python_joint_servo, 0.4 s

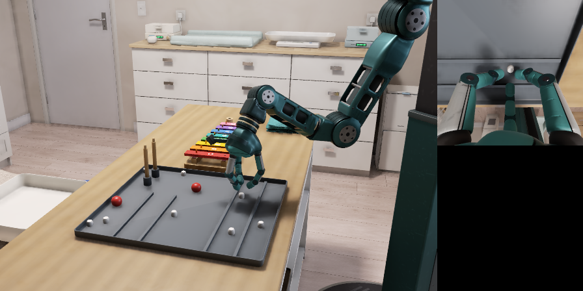R joints -73 21 101 20 -87 153, 178 446 831, 0 0 -100, 25 -97 0, 22, tips 0 -21 152, 16 9 152, -16 9 151. Torso joints 625. Base. Camera -761 1054 1366, 81 -46 -35, -49 -87 0
arm.servo_j([-1.274, 0.364, 1.765, 0.344, -1.512, 2.679])
arm.gripper.move(0.022)
arm.move_thumb(0.000, -0.021, 0.152)
arm.move_index(0.016, 0.009, 0.152)
arm.move_middle(-0.016, 0.009, 0.151)
torso.move(0.625)
base.move(0.000, 0.000, 0.000)

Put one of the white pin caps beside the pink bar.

arm.servo_j([-1.276, 0.363, 1.761, 0.344, -1.506, 2.678])
arm.gripper.move(0.026)
arm.move_thumb(0.000, -0.021, 0.153)
arm.move_index(0.019, 0.011, 0.153)
arm.move_middle(-0.019, 0.011, 0.153)
